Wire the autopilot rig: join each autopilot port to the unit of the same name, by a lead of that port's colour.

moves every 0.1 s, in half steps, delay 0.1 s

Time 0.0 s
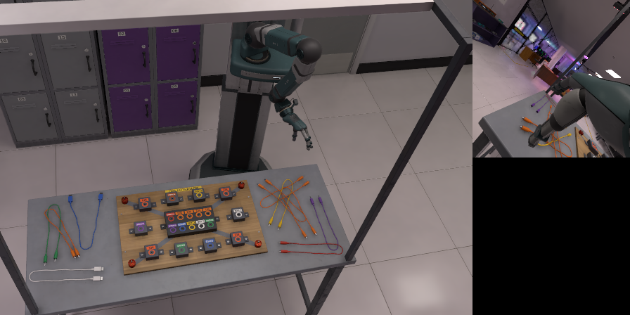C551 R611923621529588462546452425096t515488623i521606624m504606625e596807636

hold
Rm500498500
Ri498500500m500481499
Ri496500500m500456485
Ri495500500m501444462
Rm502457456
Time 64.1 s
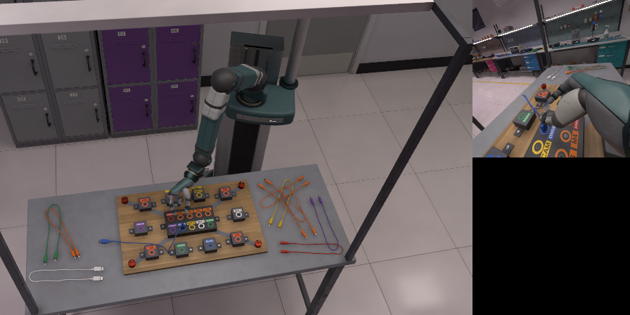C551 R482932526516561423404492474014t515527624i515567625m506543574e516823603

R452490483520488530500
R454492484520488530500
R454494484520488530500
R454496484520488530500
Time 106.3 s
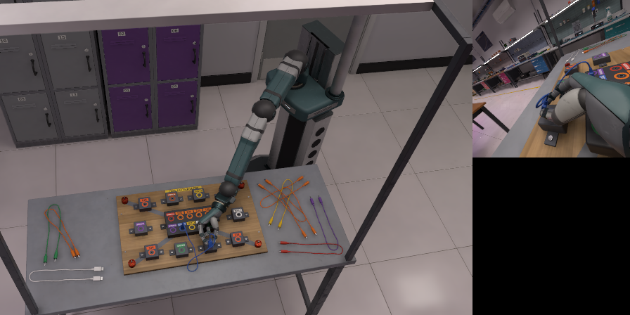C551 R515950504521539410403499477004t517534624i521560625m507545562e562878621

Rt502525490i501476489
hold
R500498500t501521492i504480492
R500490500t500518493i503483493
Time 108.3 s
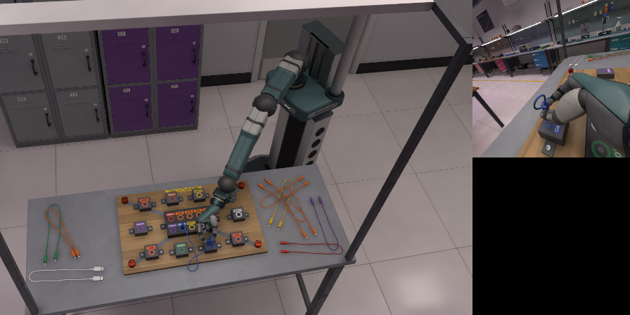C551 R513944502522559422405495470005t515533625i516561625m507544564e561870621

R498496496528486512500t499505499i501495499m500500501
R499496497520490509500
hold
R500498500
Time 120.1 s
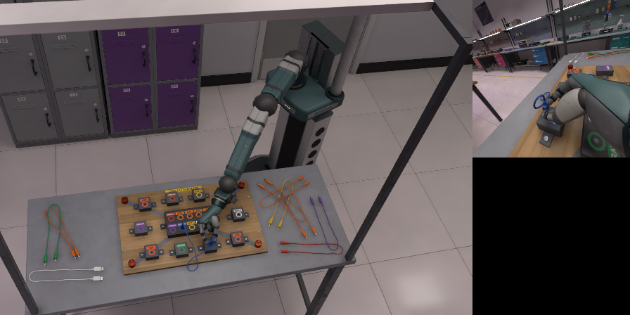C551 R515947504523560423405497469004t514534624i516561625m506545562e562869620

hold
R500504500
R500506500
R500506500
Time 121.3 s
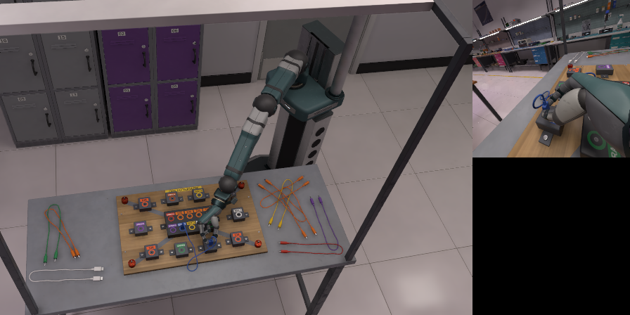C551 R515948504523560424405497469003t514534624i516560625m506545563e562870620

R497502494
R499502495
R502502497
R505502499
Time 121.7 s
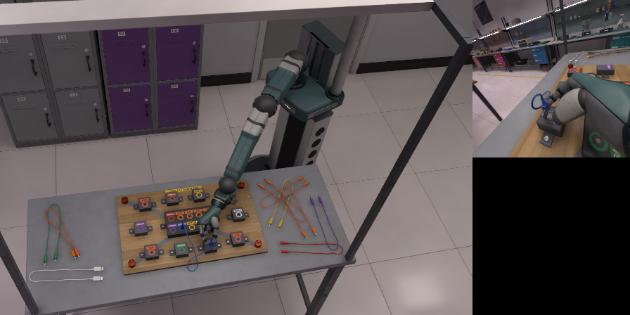C551 R515948503523560424405498469003t514534624i516560625m506545563e562871620

R506502501
R504504505
R501504505
R499504506
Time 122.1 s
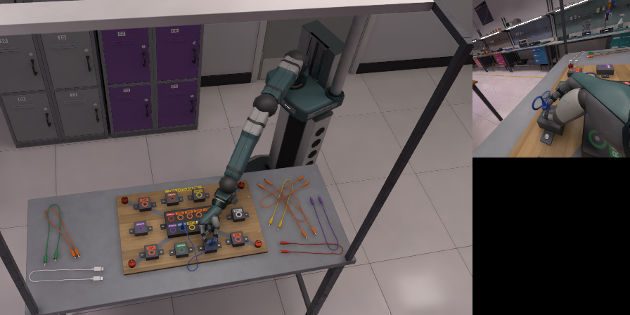C551 R516948504523560424405497469003t512534624i516560625m506545563e562870620

R497504505
R496502502
R493502500
R493502496
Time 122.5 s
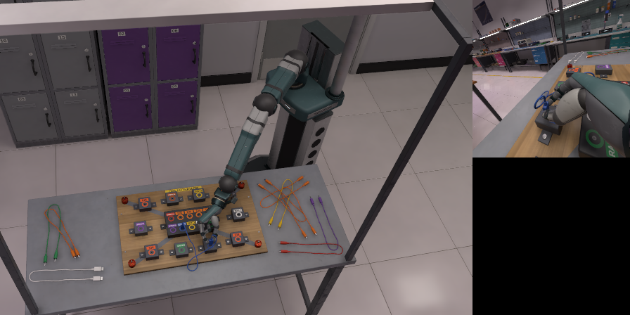C551 R515948505523560424405497469003t512534624i516560625m506545563e562869620

R494502494500500500500
R497504494
R500504493
R501504494
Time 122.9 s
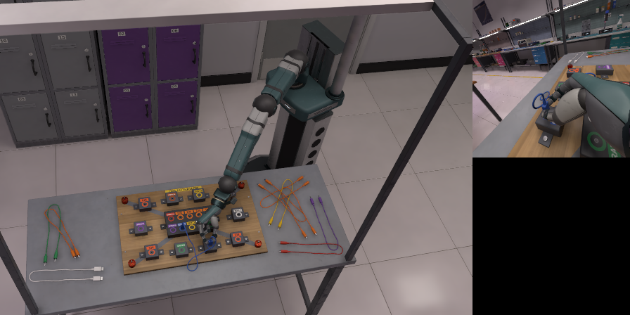C551 R515948504523560424405497469003t514534624i516560625m506545563e562871620

R503504495
R502504501
R500506504
hold
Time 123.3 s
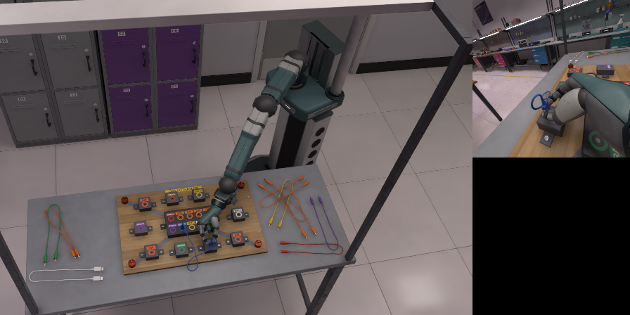C551 R515948504523560424405497469003t514534624i516560625m506545563e562871620

hold
R500506500
hold
hold
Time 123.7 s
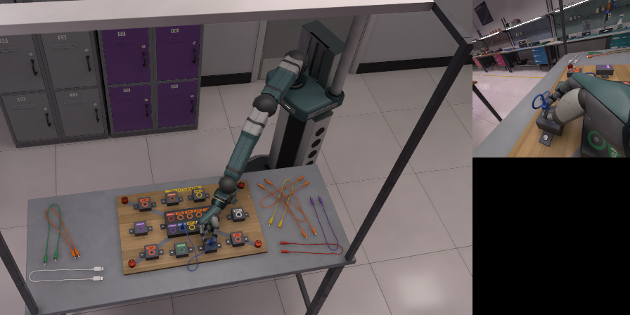C551 R515948504523560423405497469003t514534624i516560625m506545563e562870620

hold
R500504500
R498500499
R496500495
R495502493
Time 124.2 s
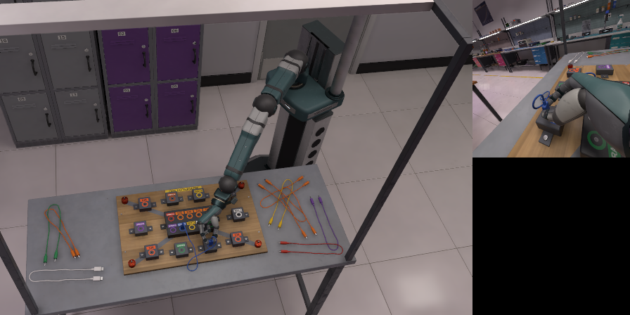C551 R515948504523560423405497469003t513534624i516560625m506545563e562870620

R500502493
R506502494500498500500
R508502498
R507502504
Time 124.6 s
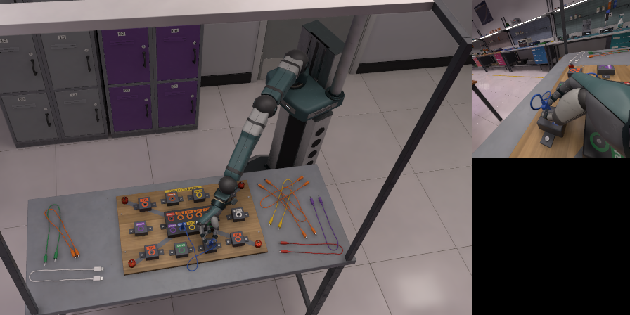C551 R515948503523560424405497469003t514534624i516560625m506545563e562871620

R505502507
R504502509
R499504509500500500500t507524491
R495504509500502500500
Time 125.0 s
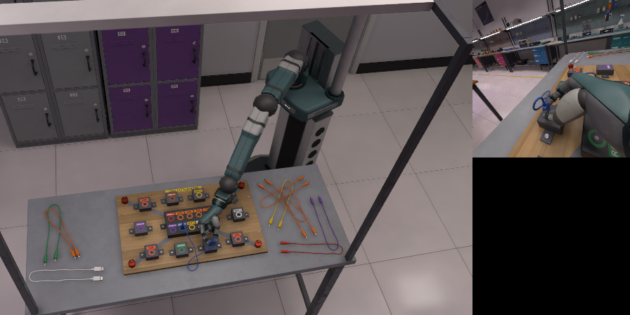C551 R516948504523560424405497469003t511535624i516560625m506545563e562869620

R491502504
R491502499
R491502495
R493500491t504522492i503479492
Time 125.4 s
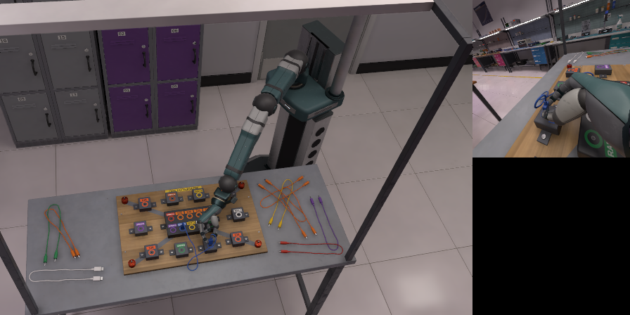C551 R515948505523560423405497470003t514534624i516560625m506545563e561869621

R496502491t504524490i504477490
R499502490t502525490
R505502491
R507502495500498500500
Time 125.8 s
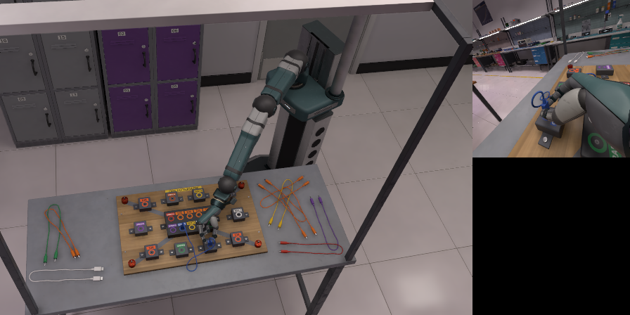C551 R514948503523560424405497469003t516534624i515560625m506545563e562871620

R504504500
R501504505500500500500
R499504506
R501506503
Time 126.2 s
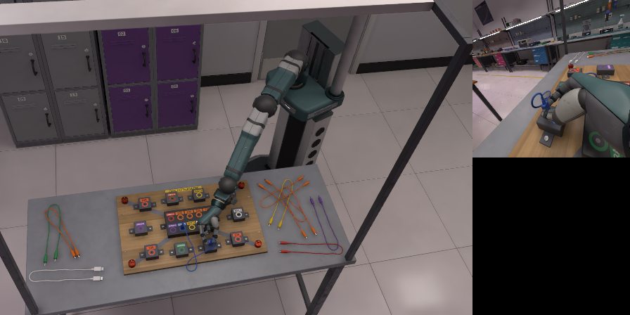C551 R515948504523560424405497469003t515534624i516560625m506545563e562871620

Rt502524491
hold
hold
R501506498495502497500
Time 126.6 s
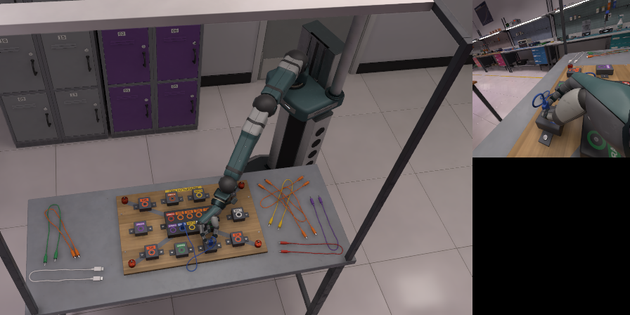C551 R515948504523560423405497469003t514534624i516560625m506545563e562870620

R501506498487504495500
R500508500484506495500
R502508501484504495500
hold
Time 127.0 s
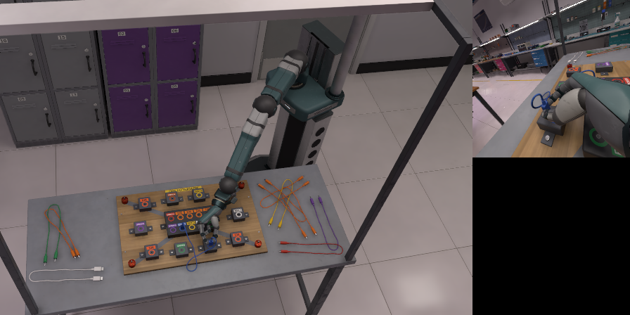C551 R515948504522554419404497472003t514534624i516560625m506545563e562872620

hold
hold
R500506500500500500500
hold
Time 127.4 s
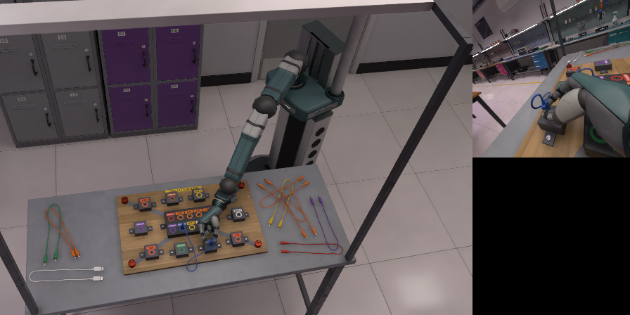C551 R515948504522550416404497473003t514534624i516560625m506545563e562872620

R498506499
R499508495
R500508493
R503508495
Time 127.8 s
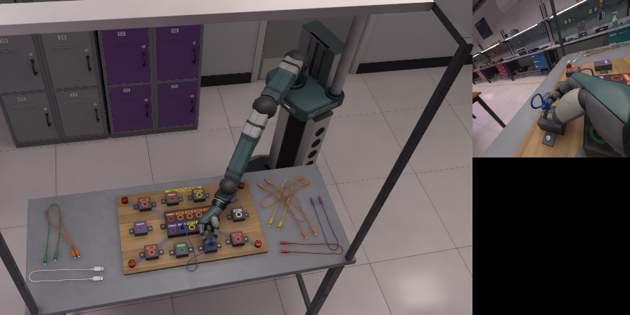C551 R515948504522550416404497473003t514534624i516560625m506545563e562873620

R504510498
R503510502
R502512501
hold
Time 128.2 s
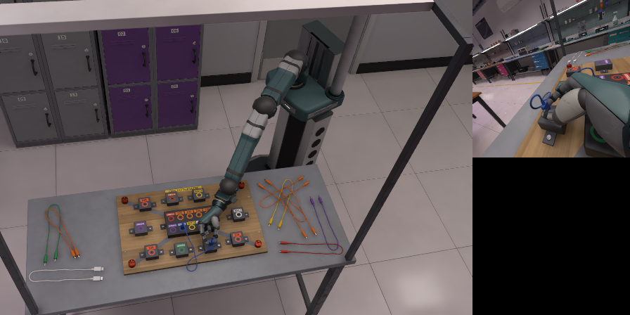C551 R516948504522550416404497473003t514534624i516560625m506545563e562873620

R499510497
hold
hold
hold
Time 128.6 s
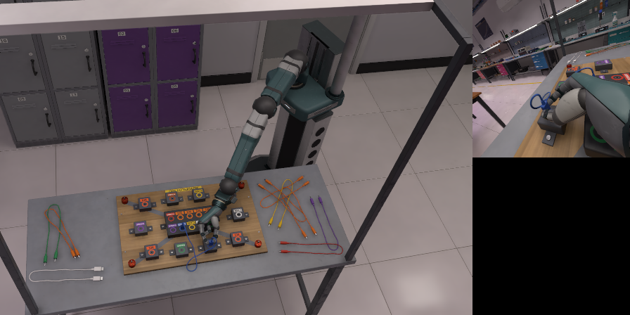C551 R515948504522550416404497473003t514534624i516560625m506545563e562873620

R499512497492502498500
R497514498484504495500
R498514499481506493500
R498514499481504493500
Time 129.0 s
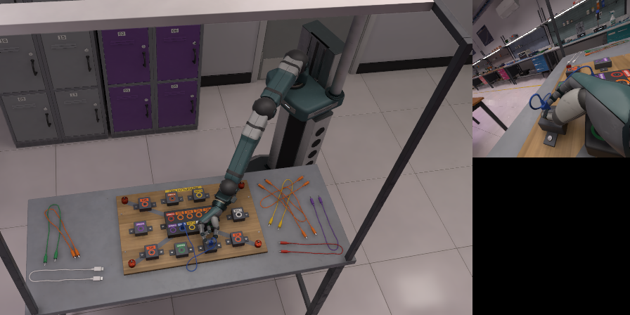C551 R515949504521543412403497475003t514534624i516560625m506545563e562875620

R498514499480504495500
R499514497481502496500
R499510497497500498500
R498508496511498502500
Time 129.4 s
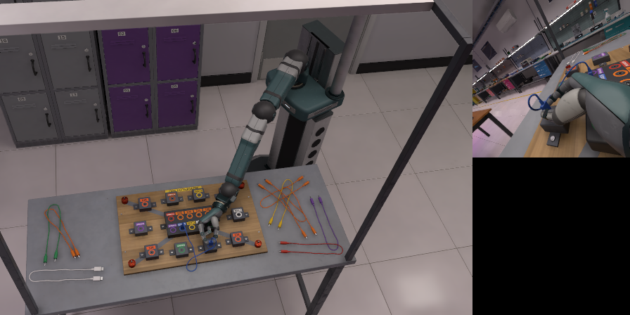C551 R515949504520531407403497478003t515534624i516560625m506545563e562880621

R498506496519496504500
R498506496520496505500t500524491
R499506495520496505500
R499506495520496505500
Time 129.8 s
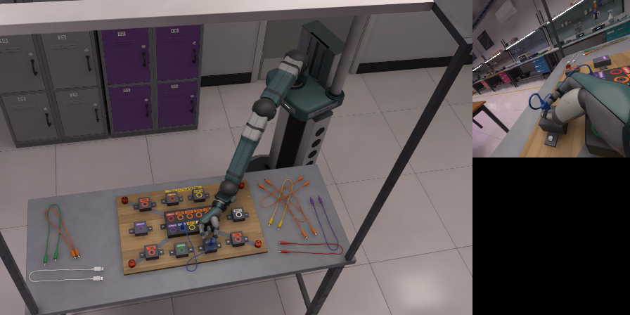C551 R515949504521542412403497475004t515533624i516560625m506545563e562877620

R499506495520494505500
R498506496522494506500
R498506496522494506500
R498506496520494505500
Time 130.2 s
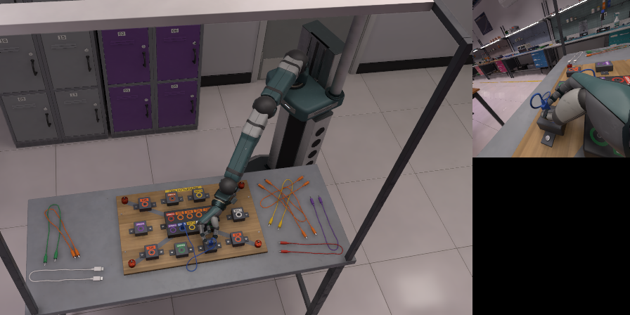C551 R515948504522555420404497471004t515533624i516559625m506545563e562873620

R498508496520492505500
R498508496518492506500
R498510499503498502500
R499512502489504496500
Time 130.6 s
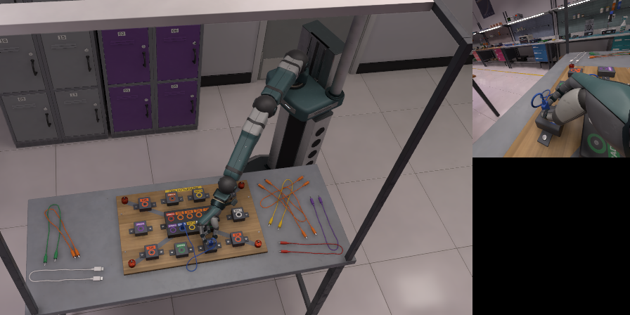C551 R515948503524565428406497467004t515533624i516559625m506545563e562872620

R499514502481508493500
R499514502479508492500
R500512500487504495500
hold
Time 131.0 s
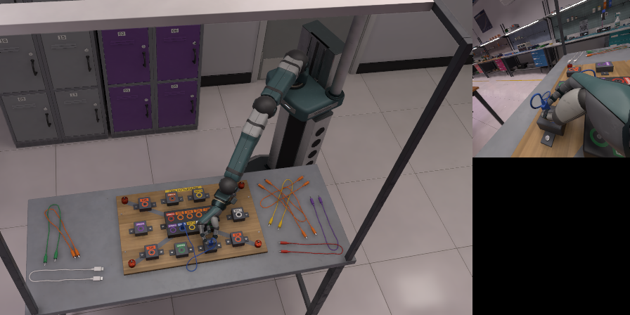C551 R515948504522554419404497472004t514533624i516559625m506545563e562873620

R498510499
R498510499500500500500
hold
Rt500526489i504476489
R499510502t500527489i504475489
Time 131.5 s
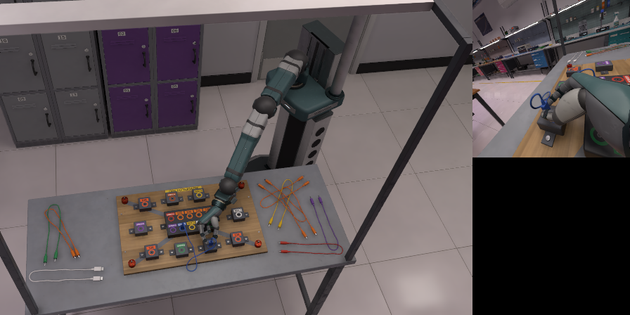C551 R515948504522553418404497472004t514533624i516559625m506545563e562873620

hold
R497510498i504475488
R496512495
R499512495
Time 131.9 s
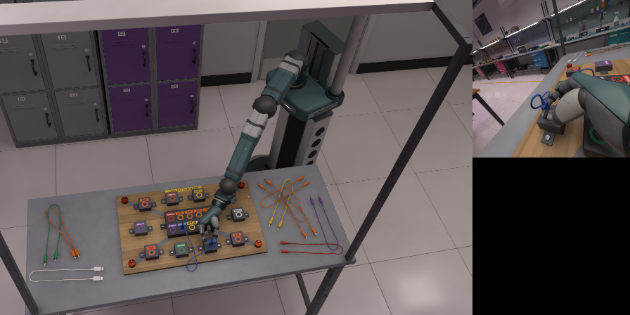C551 R515949504522553418404497472003t513533624i517559625m506545563e562873620

R500512496
R503512499
hold
R500512500
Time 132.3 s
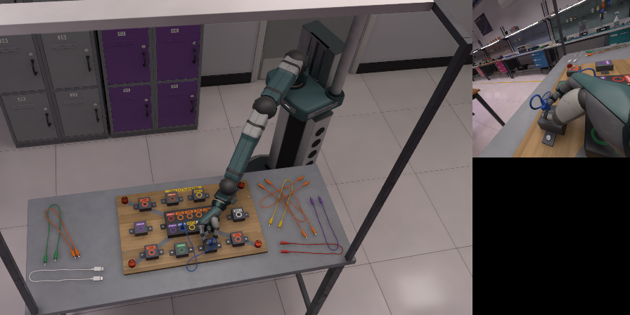C551 R515949504522553418404497472004t513533624i516559625m506545563e562873620

R498514499
hold
hold
R496512495511498502500
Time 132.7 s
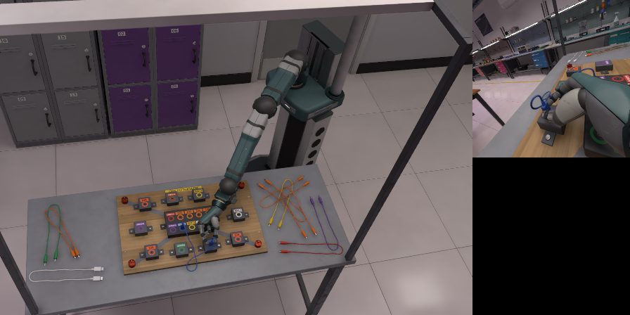C551 R515949504522553418404497472004t513533624i516559624m506545563e562873620

R494510494520494505500
R494508494524492507500
R495508497521492508500
R497510498508498502500
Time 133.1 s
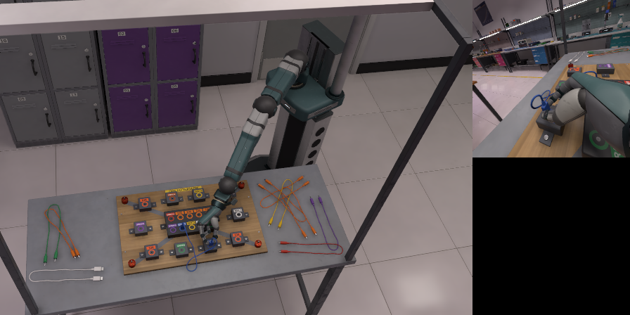C551 R515949503523561425405497469004t513532624i516558624m506545563e562872620

R497514501492504498500t502529489i504477490
R497514501484506495500
R497514501482506494500
R497514501481506493500
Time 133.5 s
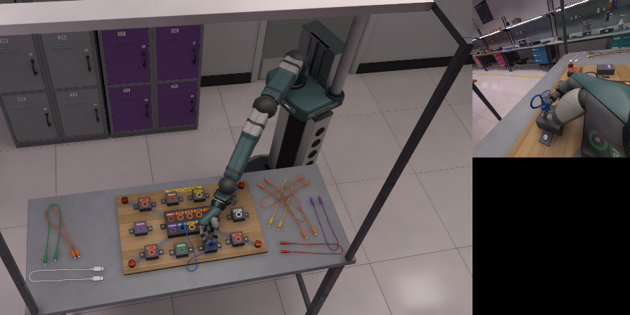C551 R515949504523560423405497469004t514532625i518558625m506545563e562873620

R497514501481506493500
R497514501481506493500
R497514498481504496500
R497514498481504496500
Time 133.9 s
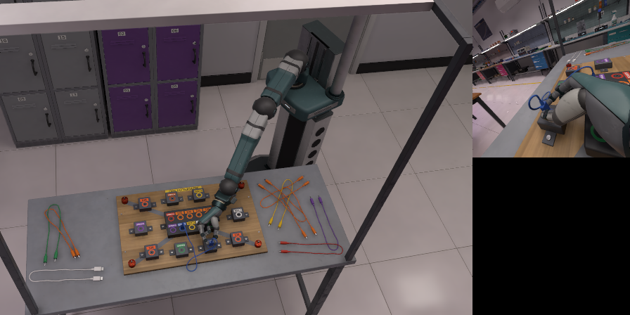C551 R515949504522547415403498474004t514532625i518558625m506545563e562875620

R496514500480504495500
R497514498480504495500
R497512498483504497500
R495510497497500501500
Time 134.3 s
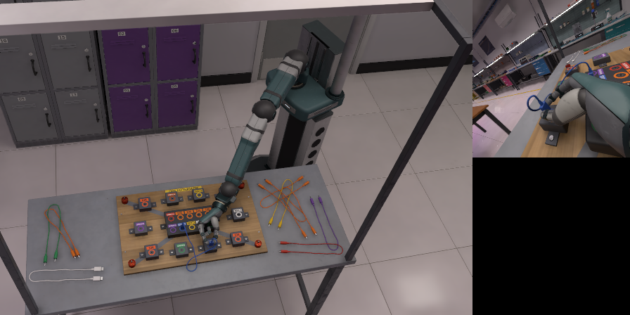C551 R515949504520534408403497477004t514533625i519558625m506545563e562880621

R495508497512498503500
R496506495519498504500
R494506494520496505500
hold
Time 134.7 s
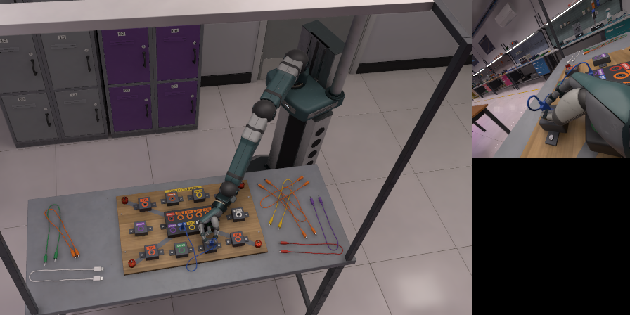C551 R515949504521538410403497476004t514533625i519558625m506545563e562878621

R495508497t502529488
hold
R495510497502500501500
hold
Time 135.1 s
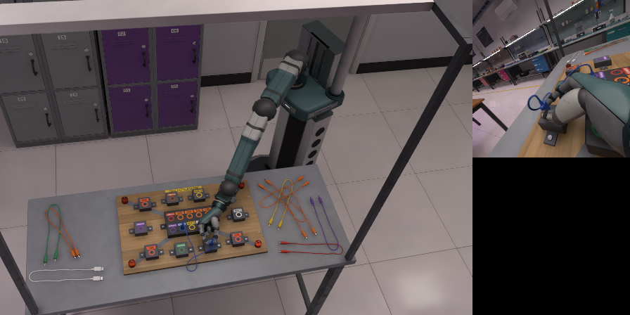C551 R515949504521543412403497475004t514533625i519558625m506545563e562876620

hold
R496510500t503530488i502476489
R497510501t503531487i502475488
R497510498
